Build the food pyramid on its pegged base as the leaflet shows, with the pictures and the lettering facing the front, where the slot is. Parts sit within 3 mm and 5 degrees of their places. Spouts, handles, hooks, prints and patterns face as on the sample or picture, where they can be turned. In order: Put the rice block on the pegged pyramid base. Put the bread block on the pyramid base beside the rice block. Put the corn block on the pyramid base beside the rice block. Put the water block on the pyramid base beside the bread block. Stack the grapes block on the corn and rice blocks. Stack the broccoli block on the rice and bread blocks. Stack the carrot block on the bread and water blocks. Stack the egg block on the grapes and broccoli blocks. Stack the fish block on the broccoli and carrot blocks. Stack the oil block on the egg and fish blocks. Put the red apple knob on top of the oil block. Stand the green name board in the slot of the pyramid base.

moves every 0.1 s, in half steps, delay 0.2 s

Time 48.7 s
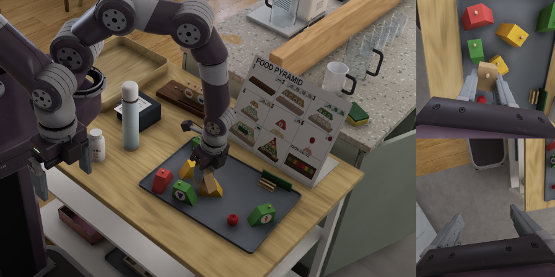C541 R447718456499600500567500574094e391625476 L519793548488599511565500576032e505670544

L470470575502438501500
L469474577502438501500
L470478578502438501500
L470480578502436501500
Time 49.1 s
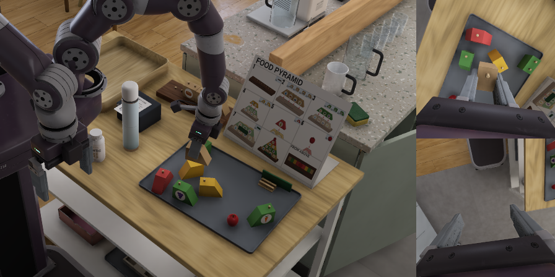C541 R448718456499600500567500574094e391625476 L514787562484599505530500595032e503665555

L473482577502436501500
L475482579502438501500
L475484579502438501500
L475486581502436501500
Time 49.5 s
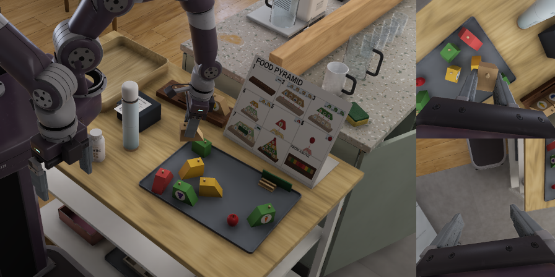C541 R448718456499600500567500574094e391625476 L508783581483599496478500597032e496661575

L477488582502436501500
L478488581502438501500
L481488580502438501500
L482490583500438500500
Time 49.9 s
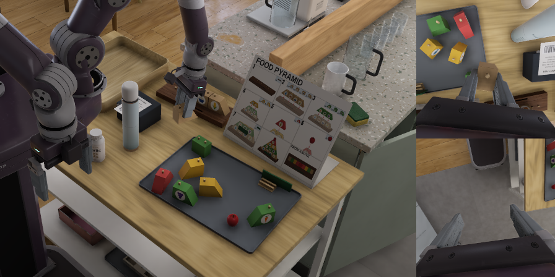C541 R447718456499600500567500574094e391625476 L503780599487598489436500577032e489660588

L483492584500438500500
L488492584502438501500
L489494583502436501500
L491496584503436499500
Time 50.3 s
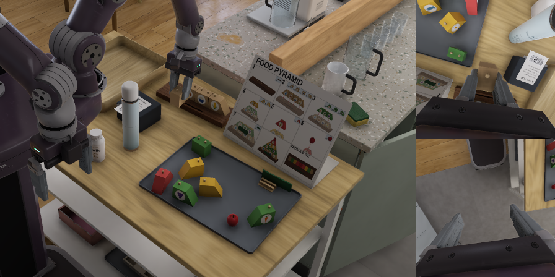C541 R447718456499600500567500574094e391625476 L500778615492598484410500544032e483661598

L492496585503438499500
L493498583502440501500
L495502584502440501500
L497504585503438499500
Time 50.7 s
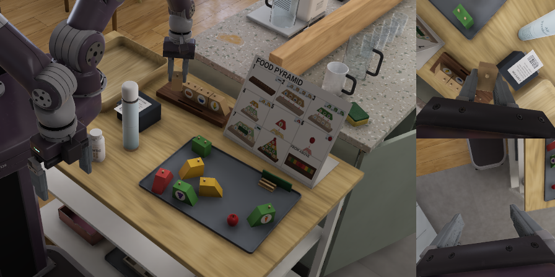C541 R447717456499600500567500574094e391625476 L498778636501598482400499492032e475667610

L499510584501438498500
L499516584501438498500
L500532583503438499500
L501548578503440499500
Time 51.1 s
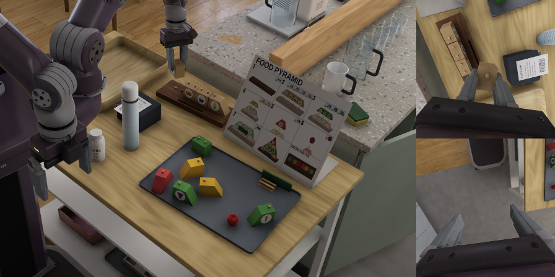C541 R447717456499600500567500574094e391625476 L498780655509598484415499448032e471677618

L503574560503450499500
L502594542503462499500
L502586520503478499500
L501562506503490499500
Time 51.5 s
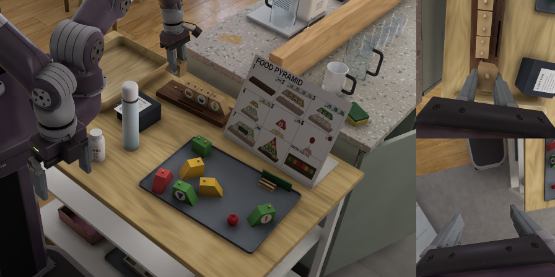C541 R447717456499600500567500574094e391625476 L498793667513598488438499422032e469691623

L501532498
hold
hold
hold
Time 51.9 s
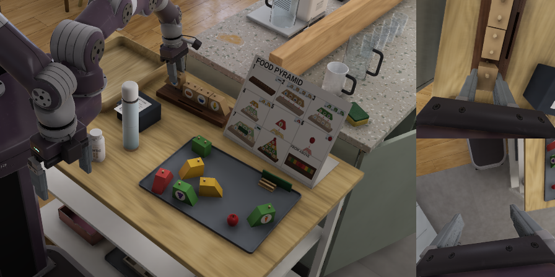C541 R447717456499600500567500574094e391625476 L498804669515598490444500417032e469706624

L499498497
hold
hold
L500498496
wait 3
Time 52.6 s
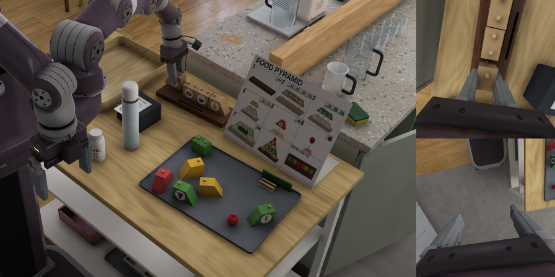C541 R447717456499600500567501574094e391625476 L498804669514598490444500417032e469706624

L507502493
L512506489500502500500
L508508491
L503506495
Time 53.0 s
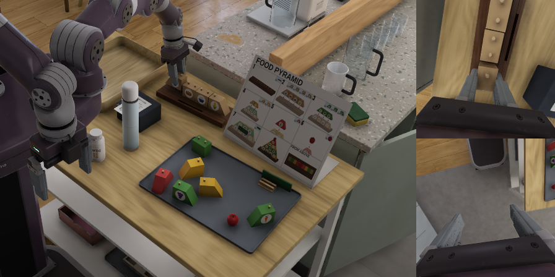C541 R447717456499600500567501574094e391625476 L500805668514598490443500418032e470706624

L499508497
L498508499
L498510499
L499510497
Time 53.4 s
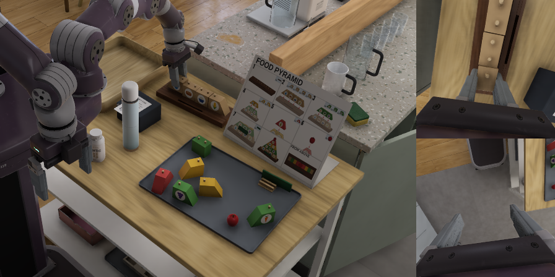C541 R447717456499600500567501574094e391625476 L500808668514598490443500418032e470709623

hold
hold
hold
L498500499500500500513
hold
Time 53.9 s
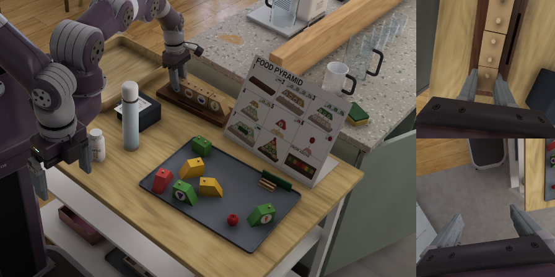C541 R447717456499600500567500574094e391625476 L500809668514598490443500418032e470710623

hold
L501496498
hold
hold
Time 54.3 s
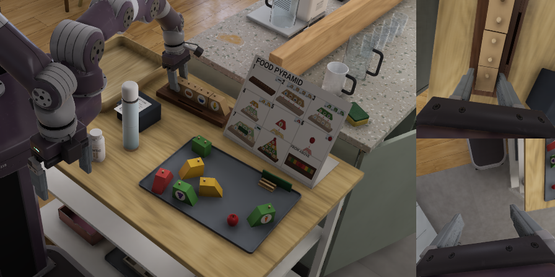C541 R447717456499600500567501574094e391625476 L500809668514598490443500418045e470710623

hold
L499470497500500500506
L500440493500504500500
L500412477500520500500
L499396460500538500500
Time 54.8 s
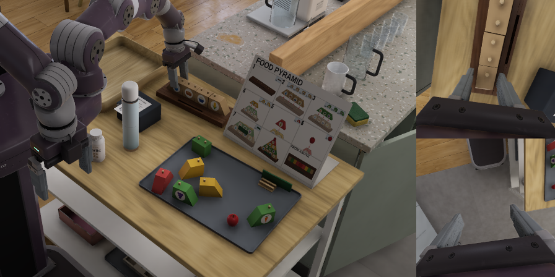C541 R447717456499600500567501574094e391625476 L500805668514598490443500418052e470708623

L500406443500552500500
L501428430497562501500
L501446418496566502500
L502458414499566502500
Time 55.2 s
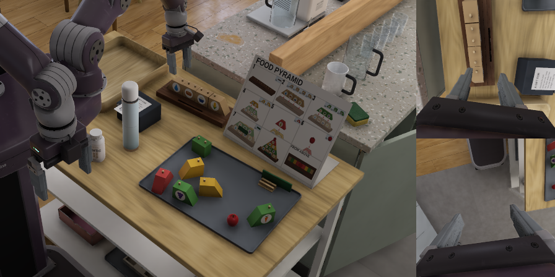C541 R447718456499600500567501574094e391625476 L501785656510599487417501444051e472681619

L502470409499564502500
L501478407497564501500
L499484407497566501500
L500488408497566501500
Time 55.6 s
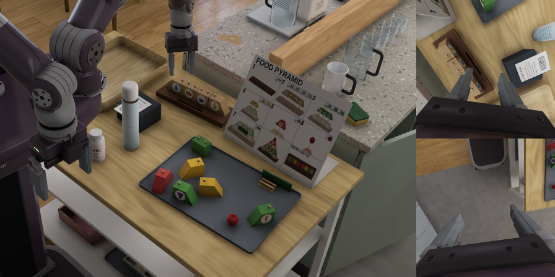C541 R447718456499600500567501574094e391625476 L501778638502599484401500489051e476668610

L501492407497566501500
L501496407499566502500
L500500408499564502500
L502502409497564501500
